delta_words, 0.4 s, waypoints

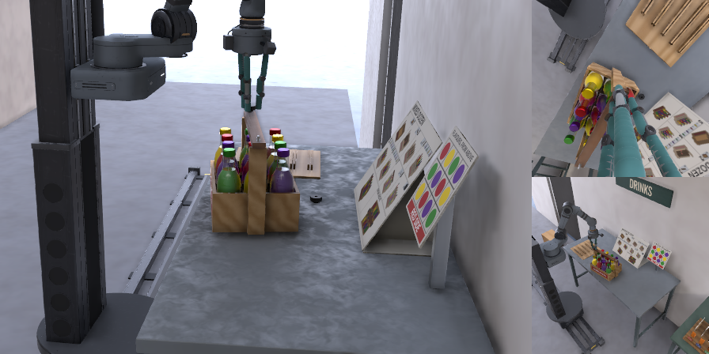R -29 419 1877, 0 100 0, 26 0 97, 29. Base. Camera 660, 1 31 95, 100 -3 0

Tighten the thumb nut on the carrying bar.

R right 0 tipaway 0 open 15 B500500500
